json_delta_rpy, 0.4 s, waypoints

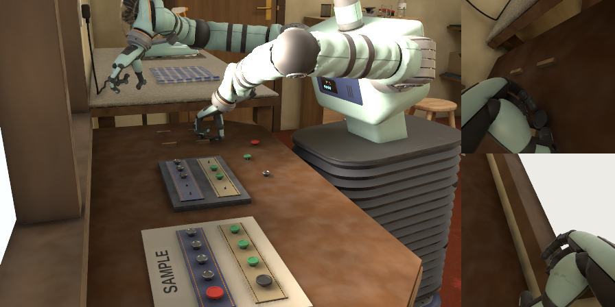R 680 -136 164, 0 0 -100, 91 42 0, 34, tips 12 8 93, 13 71 94, 6 36 62. L 475 -117 15, 0 0 -100, -61 79 0, 18, tips 14 -18 90, 14 -61 92, 6 -36 62. Base. Camera 926 990 406, -40 -85 -34, -91 42 0

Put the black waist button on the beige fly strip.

{"right": {"position": {"x": -0.2, "y": 0.1, "z": 0.0}, "rotation": {"roll": 0.0, "pitch": 0.1, "yaw": 0.0}, "thumb": {"thumb_x": 0.0, "thumb_y": -0.1, "thumb_z": 0.0}, "index": {"index_x": -0.3, "index_y": 0.5, "index_z": 0.3}, "middle": {"middle_x": 0.0, "middle_y": 0.0, "middle_z": 0.1}}, "left": {"position": {"x": -0.9, "y": 0.4, "z": -3.8}, "rotation": {"roll": 0.0, "pitch": 0.1, "yaw": 0.0}, "index": {"index_x": 0.0, "index_y": -0.1, "index_z": 0.0}, "middle": {"middle_x": 0.0, "middle_y": 0.0, "middle_z": -0.1}}, "base": {"forward": -0.1, "left": 0.2, "turn_left": 0.0}}
